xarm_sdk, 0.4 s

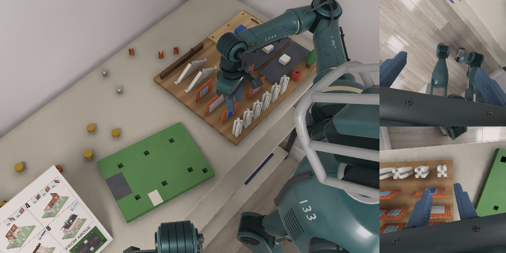R 289 -331 168, -15 10 -98, 39 92 3, 36. L 350 187 261, 0 0 -100, 0 -100 0, 110. Base. Camera 295 368 1114, 10 -53 -84, -98 -18 0
right.set_servo_cartesian([288.7, -330.8, 167.8, 178.2, -10.0, 157.1])
right.set_gripper_position(276)
left.set_servo_cartesian([349.8, 187.3, 261.1, -180.0, 0.0, 0.0])
left.set_gripper_position(850)
base.move(0.0, 0.0, 0.0)

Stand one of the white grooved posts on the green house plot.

right.set_servo_cartesian([278.0, -321.4, 147.4, 178.8, -12.9, 150.8])
left.set_servo_cartesian([349.8, 187.2, 261.3, -180.0, 0.0, 0.0])
base.move(-0.1, 0.1, 0.0)
